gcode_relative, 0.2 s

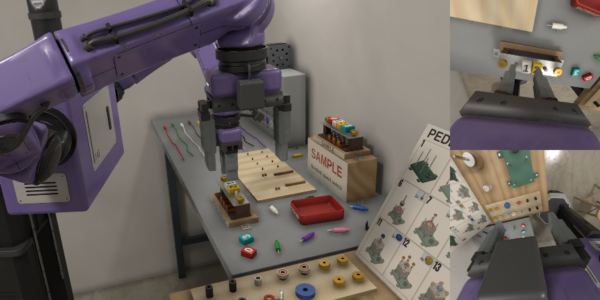R 450 -369 313, 0 0 -100, -97 -23 0, 94. L 411 71 100, 0 0 -100, 28 -96 0, 38. Base. Camera 441 -968 545, -3 94 -35, 100 1 -6

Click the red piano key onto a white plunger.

T2 G91 G1 X4.1 Y-27.0 Z4.8 A-0.1 B0.0 C4.6 S38.1
